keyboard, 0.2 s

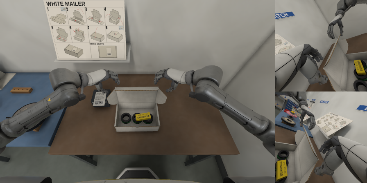R 130 484 421, -29 94 20, -75 -35 56, 58, tips 12 13 134, 24 86 135, 6 89 135, -12 89 131. L -137 482 413, 29 93 21, -70 36 -61, 59, tips 12 -13 134, 25 -89 135, 7 -88 136, -12 -89 131. Base. Head 0 52. Camera 759, 0 78 62, 100 0 0

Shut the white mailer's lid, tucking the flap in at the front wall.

R> a1 f2 w13 k4 e4 index 0 1 0 L> f2 w13 k4 q5
